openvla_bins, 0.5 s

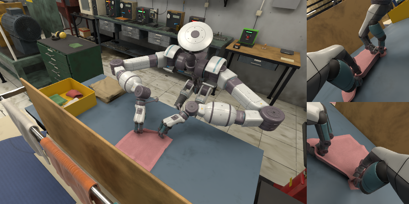R -87 187 1066, -6 83 55, -21 53 -82, 0, tips 22 52 151, 32 70 155, 6 68 153. L 58 211 1034, -40 84 36, 74 6 68, 0, tips 22 -50 152, 31 -69 154, 6 -64 153. Base. Camera 825, 5 -79 -61

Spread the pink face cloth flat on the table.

129 125 133 134 130 128 35 126 101 137 128 147 134 127 139 132 124 128 125 128 128 128 29 125 155 137 128 109 134 127 115 131 128 128 128
